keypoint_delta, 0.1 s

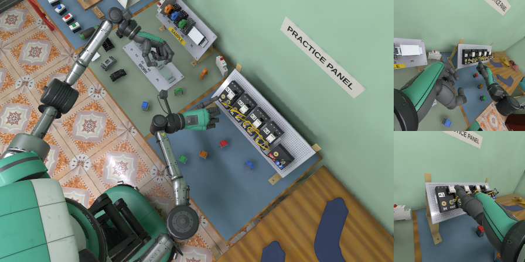R 45 996 401, 44 75 49, 89 -43 -15, 0, tips 65 96 80, 22 54 80, 5 55 84, -12 51 79, -29 49 69. L -129 886 524, 23 47 -85, -90 -23 -38, 12, tips 18 -28 106, 18 -66 108, 6 -44 74, -10 -40 66, -22 -39 60. Base. Camera 1125, 0 95 30, 100 0 0

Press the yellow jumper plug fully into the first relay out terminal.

R511486513491515479492516482t499500500i500501500m499500500r500500500l500500500 L500500500496499499504502502t500500500i500500500m500500499r500500500l500500500 B500500500
